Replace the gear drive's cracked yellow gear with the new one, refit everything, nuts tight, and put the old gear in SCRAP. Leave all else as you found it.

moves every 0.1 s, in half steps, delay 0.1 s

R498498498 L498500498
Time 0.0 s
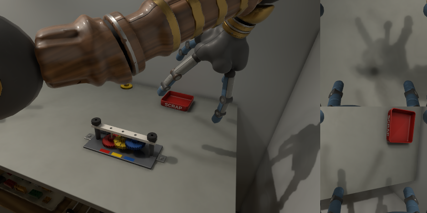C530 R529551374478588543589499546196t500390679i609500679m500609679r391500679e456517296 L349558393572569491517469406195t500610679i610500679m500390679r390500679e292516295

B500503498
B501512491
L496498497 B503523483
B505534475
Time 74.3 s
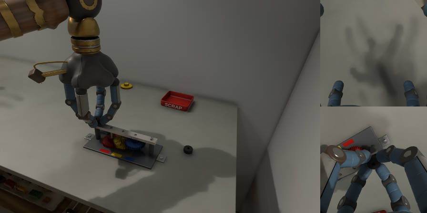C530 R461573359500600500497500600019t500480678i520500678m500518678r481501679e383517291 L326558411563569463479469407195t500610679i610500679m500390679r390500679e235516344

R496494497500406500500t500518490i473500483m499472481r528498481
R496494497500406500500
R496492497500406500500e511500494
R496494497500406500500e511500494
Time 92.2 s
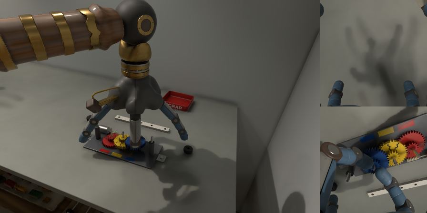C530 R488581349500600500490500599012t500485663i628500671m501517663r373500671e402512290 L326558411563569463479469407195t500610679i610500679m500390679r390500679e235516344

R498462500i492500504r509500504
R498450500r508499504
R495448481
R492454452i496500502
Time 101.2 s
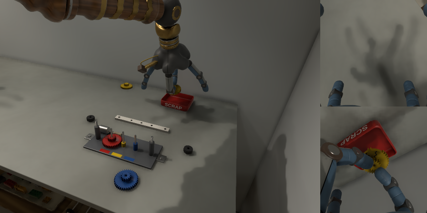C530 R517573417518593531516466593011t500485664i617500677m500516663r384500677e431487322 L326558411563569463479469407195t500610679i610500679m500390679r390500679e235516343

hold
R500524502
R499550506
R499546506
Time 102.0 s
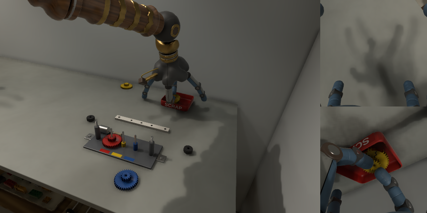C530 R517584418518593531516466593011t500486664i617500677m500516663r384500677e433482328 L326558412563569463479469407195t500610679i610500679m500390679r390500679e235516343

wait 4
R496496499
hold
hold
hold
Rt500507494i499500500m499489493
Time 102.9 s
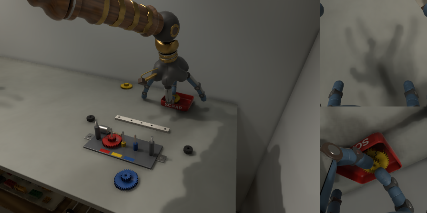C530 R517584418518593531516466593011t500486664i617500677m500516663r384500677e432482328 L326558411563569463479469407195t500610679i610500679m500390679r390500679e235516344

Rt500500499i500501500m500499500
Rt500499500i501500500m500501500
Rt500498500i501500500m500502499
Rt500497500m500503499
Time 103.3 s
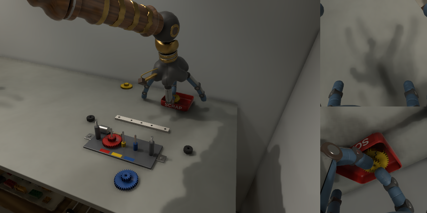C530 R517584418518593531516466593012t500485664i617500677m500517664r384500677e432482328 L326558411563569463479469407195t500610679i610500679m500390679r390500679e235516343

Rt500496501m500504500
R496498497t500489500i512500493m500508500r488500494
Rt500487500i516500491m500507500r481500489
Rt500487500i517500490r480500488
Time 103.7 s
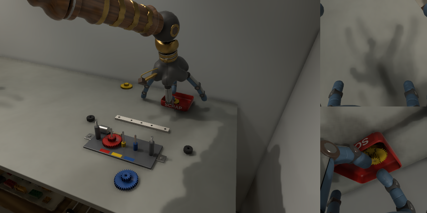C530 R517584418518593531516466593023t500480662i622500674m500522663r378500674e432482328 L326558411563569463479469407195t500610679i610500679m500390679r390500679e235516343

Rt500490501i516500489r484500489
R496500497i511500491r488500491
Ri509500492r492500493
Rt500497503i506500495
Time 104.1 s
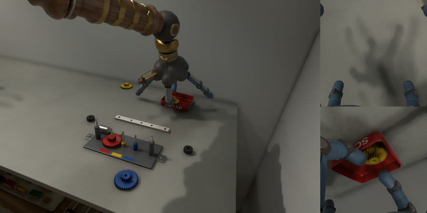C530 R517583418518593531516466593035t500471661i640500662m500526663r358500661e433482329 L326558411563569463479469407195t500610679i610500679m500390679r390500679e235516344

Rr497500498
Rt500499504i502500498
hold
R496494497t500499504
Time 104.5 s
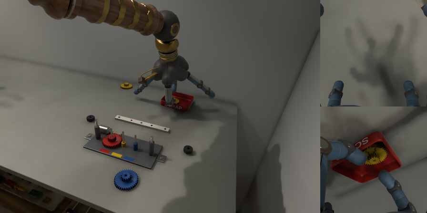C530 R517583418518593531516466593035t500472662i645500659m500526663r354500657e433482329 L326558411563569463479469407195t500610679i610500679m500390679r390500679e235516344

R496478497t500499503
R490454498t500500502i503500497
R480426501500496500500t500503499i503500497e493522468
R458426499497480506500t500503498i503500497
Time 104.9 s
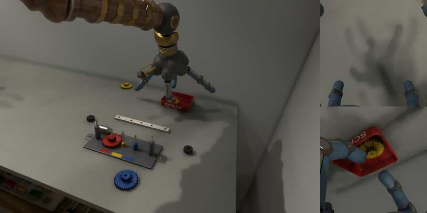C530 R516577418518593531516466593035t500471665i640500662m500526663r354500658e431486325 L326559412563569463479469407195t500610679i610500679m500390679r390500679e235516344

R431446502490454512500i503500497
R410472507485436514500i503500497
R403486508481430513500i503500497
R399496507480430513500
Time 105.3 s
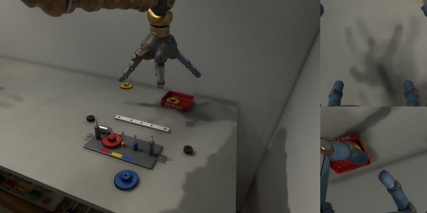C530 R500567419501596526484474595033t500474663i638500665m500526663r354500658e431488321 L326558411563569463479469407195t500610679i610500679m500390679r390500679e235516344

R399496507478430510500i505500496
R397496507477430506500i506500495
R397496507477430504500
R395500506477430502500i505500496
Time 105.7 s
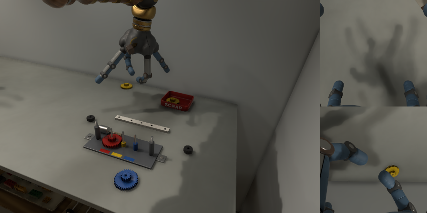C530 R475567420486599503433489573033t500474663i640500663m500526663r354500658e429484330 L326558411563569463479469407195t500610679i610500679m500390679r390500679e235516343

R397504507476430498500i505500496
R414516505481440495500
R442532504487456496500i504500496
R469532501490474498500
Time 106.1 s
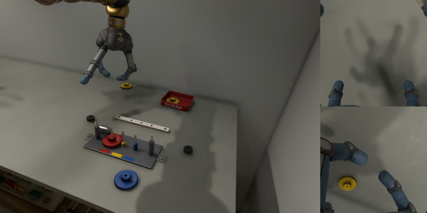C530 R458570421492598485409499541033t500474663i644500660m500526663r354500658e425484335 L326558412563569463479469407195t500610679i610500679m500390679r390500679e236516343

R490514498
hold
R499498496
hold
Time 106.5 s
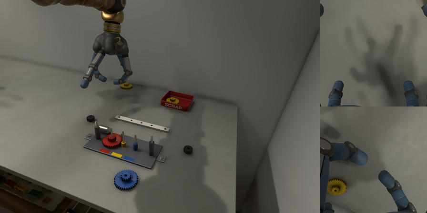C530 R456574421493598481406500534033t500474663i645500658m500526663r354500658e423483339 L326558412563569463479469407195t500610679i610500679m500390679r390500679e236516343

hold
R500520510
R503542519
R502542514
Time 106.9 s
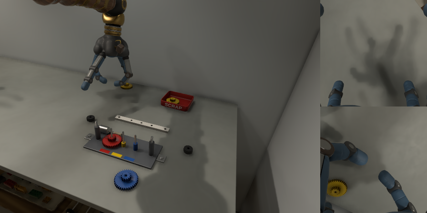C530 R457577422493598481406500534033t500474663i646500658m500526663r354500658e423482341 L326558411563569463479469407195t500610679i610500679m500390679r390500679e236516343

R498530502
R493514484
R487502467
R487498459
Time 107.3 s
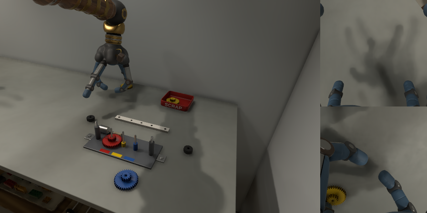C530 R456583422493598481406500534033t500474663i646500658m500526663r354500658e421479346 L326559412563569463479469407195t500610679i610500679m500390679r390500679e236516343

R484498461
R484498463e503526458
R484500463
R486500461
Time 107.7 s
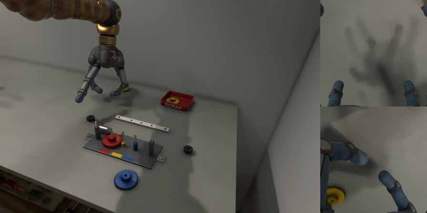C530 R453583414494598482406500534033t500474663i646500658m500526663r354500658e421489333 L326558411563569463479469407195t500610679i610500679m500390679r390500679e236516343

R486498463
R492498478
R495498491
hold
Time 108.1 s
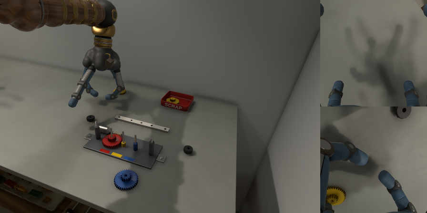C530 R451583408493598482406500534033t500474663i646500658m500526663r354500658e420494325 L326558411563569463479469407195t500610679i610500679m500390679r390500679e235516344

hold
hold
hold
R500498498
hold
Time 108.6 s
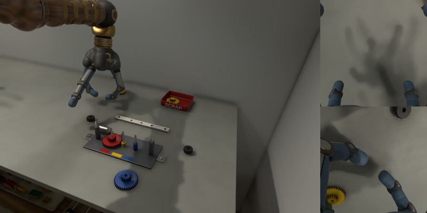C530 R451583408493598481406500534033t500474663i646500658m500526663r354500658e420494325 L326558412563569463479469407195t500610679i610500679m500390679r390500679e235516344

hold
R498498498
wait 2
R498468498
R500436502502502500500
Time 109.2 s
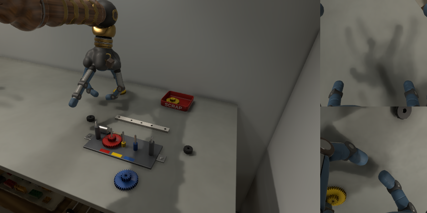C530 R451583408493598481406500534033t500474663i646500658m500526663r354500658e420494325 L326558411563569463479469407195t500610679i610500679m500390679r390500679e235516344

R507424519504516499500
R515432541507536497500
R521456565509554493500
R525482577510566492500
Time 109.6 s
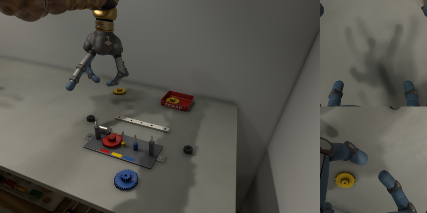C530 R454568415492599487414500552033t500474663i646500658m500526663r354500658e422491328 L326558411563569463479469407195t500610679i610500679m500390679r390500679e235516344

R528496582512572490500
R527504580512570488500
R518518558508560487500
R510528536506548487500
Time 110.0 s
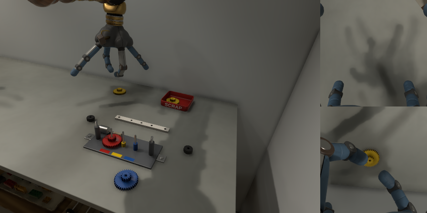C530 R460568431495600497447500585033t500474663i646500658m500526663r354500658e422485338 L326559412563569463479469407195t500610679i610500679m500390679r390500679e235516344

R504520515505528493500
hold
hold
R498500498500500498500
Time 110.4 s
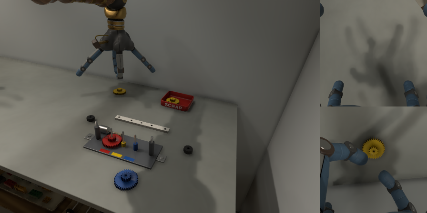C530 R461572436499600500468500595033t500474663i646500658m500526663r354500658e420483342 L326558412563569463479469407195t500610679i610500679m500390679r390500679e236516343

hold
hold
hold
R498502498
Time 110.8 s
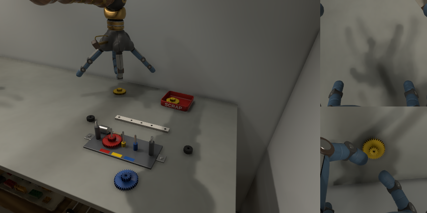C530 R461573436500600500468500595033t500474663i646500658m500526663r354500658e419484342 L326558412563569463479469407195t500610679i610500679m500390679r390500679e236516343

R498512498e505508507 Le494512509
R498522498e505520505 L498498498e492524511
R498526498e501526506 Le490528512
R498524498e501522508 Le489524514
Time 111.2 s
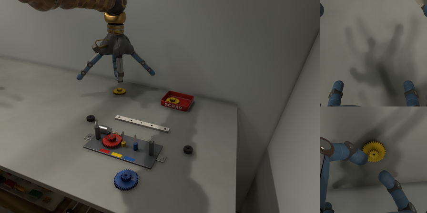C530 R461577436500600500468500595033t500474663i646500658m500526663r354500658e420486342 L326558412563569463480469407195t500610679i610500679m500390679r390500679e235519344

R498520498e501518506 Le490520512
R498512498e501510508 L497500495
Re499498508 L499500496
hold
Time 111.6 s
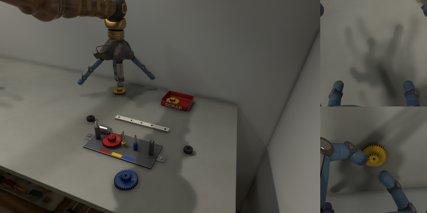C530 R461581436500600500468500595033t500474663i646500658m500526663r354500658e420492342 L326559411563569463480469407195t500610679i610500679m500390679r390500679e234524345

hold
hold
hold
R502512502
R503526507
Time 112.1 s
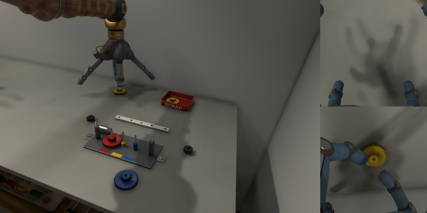C530 R461581436500600500468500595033t500474663i646500658m500526663r354500658e420492342 L326558411563569463479469407195t500610679i610500679m500390679r390500679e234524345

R499532504
R498528500
R498516498
hold
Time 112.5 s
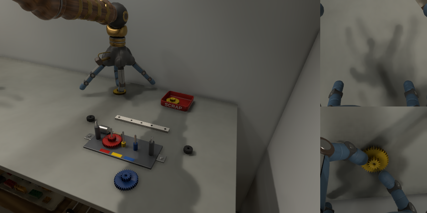C530 R462588438500600500468500595033t500474663i646500658m500526663r354500658e419488347 L326559412563569463479469407195t500610679i610500679m500390679r390500679e234524345

hold
Rt500503500m500497500
Rt500505500m500495500
Rt500505500m500495500
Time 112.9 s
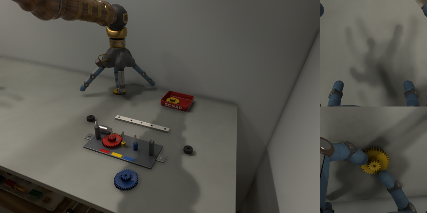C530 R462588438500600500468500595030t500475663i646500658m500525663r354500658e419488347 L326558411563569463479469407195t500610679i610500679m500390679r390500679e234524345

Rt500505500m500495500
Rt500505500m500495500
Rt500505500m500495500
Rt500506500m500494500
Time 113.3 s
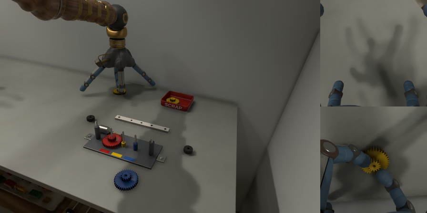C530 R462588438500600500468500595019t500481663i646500658m500519663r354500658e419488347 L326559412563569463479469407195t500610679i610500679m500390679r390500679e234524345

Rt500506500m500494500
Rt500503498m500496497
Rt500503496i496500503m500494494r504500503
Ri495500505r505500504
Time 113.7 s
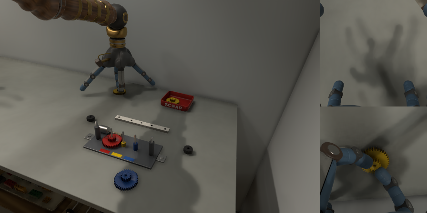C530 R462588438500600500468500595012t500485664i646500658m500516664r354500658e419488346 L326558411563569463479469407195t500610679i610500679m500390679r390500679e234524345

Ri495500504m500495496r506500505
Ri494500505m499494496r505500504
Ri497500502r506500505
Rt500504497i501500499m499493495r506500504
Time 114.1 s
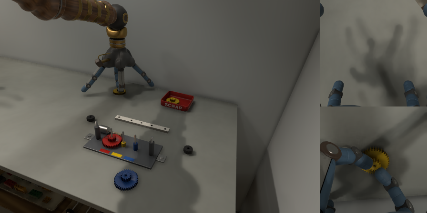C530 R462588438500600500468500595012t500484663i638500664m501516663r360500663e419488347 L326559412563569463479469407195t500610679i610500679m500390679r390500679e234524345

Rt500505497i504500497m500492495r505500504
R498492498t500505496i504500497m500491494r504500503e499486508 L496500497
R496482497t500506496i503500498m500490493r504500503e501478508 Le497484504
R498472498e500468510 L498500498e500474502
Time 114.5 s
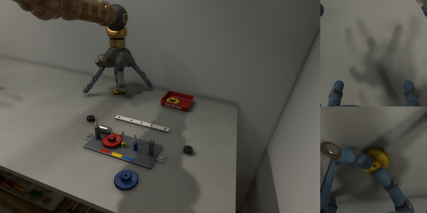C530 R462588438500600500468500595012t500484663i636500666m500516663r366500667e419488346 L326559412563569463479469407195t500610679i610500679m500390679r390500679e234524345

R498468498t500507495i500500499m499489492r503500502e498462512 Le502470502
R496468497i499500501m499488492r503500502e498462512 Le500470502
R496474497t500508494i498500502m499487491r503500502e500466510 L496498497e497474504
R498482498t500509494i494500504m499486490r503500502e500474510 Le497484506
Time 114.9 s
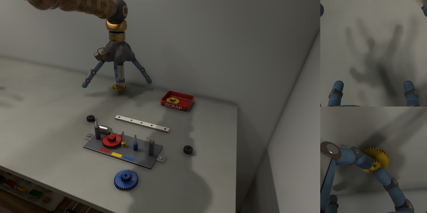C530 R462581438500600500468500595012t500484663i637500666m500516663r370500670e419481346 L326559411563569463479469407195t500610679i610500679m500390679r390500679e235517344

Rt500509493i498500502m499485489r503500501
Rt500510493i498500502r503500501
Rt500510492i497500502m499484488r503500502
Rt500511492i498500501m499483488r505500502
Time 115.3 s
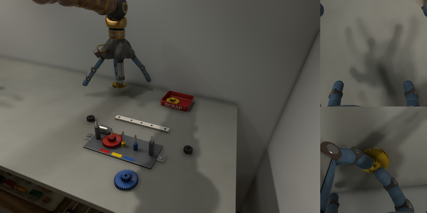C530 R462580438500600500468500595012t500485663i633500668m501516663r374500672e419480346 L326559412563569463479469407195t500610679i610500679m500390679r390500679e236516343

Rt500511491m499482486r505500503
R498492498
R498480498t500512490i504500497m499481485r504500502
R499462496
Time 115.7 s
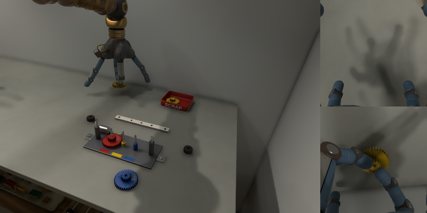C530 R462580438500600500468500595012t500485663i626500673m501516663r379500674e419480346 L326558412563569463479469407195t500610679i610500679m500390679r390500679e236516343

R499442492502500498500i504500497r504500502
R501434484507500497500
R503442472511500494500
R505450462514500490500
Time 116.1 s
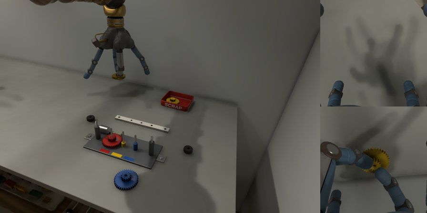C530 R462569436501600503468498595012t500485663i624500674m501516663r383500676e420486338 L326558412563569463479469407195t500610679i610500679m500390679r390500679e236516343

R506456454516500489500
R509468435519500485500
R515480415519502483500 L498500498
R517490401519502483500
